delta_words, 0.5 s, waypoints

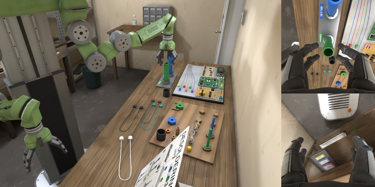R -414 633 555, 0 100 0, 78 0 63, 126, tips 18 -74 147, 18 74 147, -18 74 147, -18 -74 147. L 153 469 1157, 0 100 1, 96 0 -28, 49, tips 19 33 147, 18 -33 147, -18 -33 147, -18 33 146. Base. Camera 1427, -1 51 86, 100 3 0

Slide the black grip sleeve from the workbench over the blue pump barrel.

R near 1 tipaway 0 L up 40 near 40 tipaway 5 cw 13 tipright 3 open 2t500501500i500500500m500499500r500501500 B500500501
